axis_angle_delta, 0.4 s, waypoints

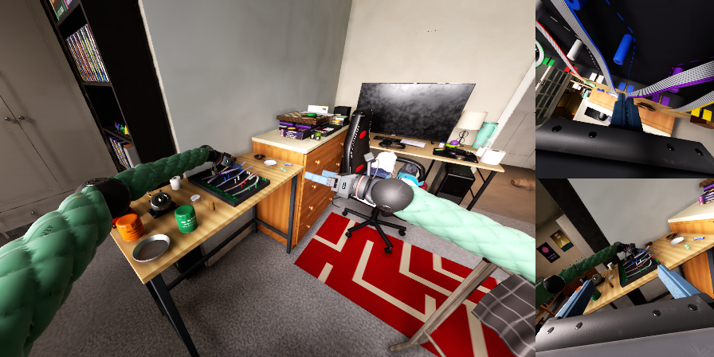R 652 -240 1064, 76 64 -7, 60 -74 -29, 110. L 1134 45 885, 33 -76 -55, 85 49 -18, 2. Camera 153 -14 1338, 87 -10 -48, -12 -99 0

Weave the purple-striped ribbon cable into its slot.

right position: 0.0 0.0 0.0; rotation: 0.68 0.09 0.73 0.1
left position: 4.2 1.8 -0.2; rotation: 0.50 -0.29 0.82 17.3; gripper: 0.5
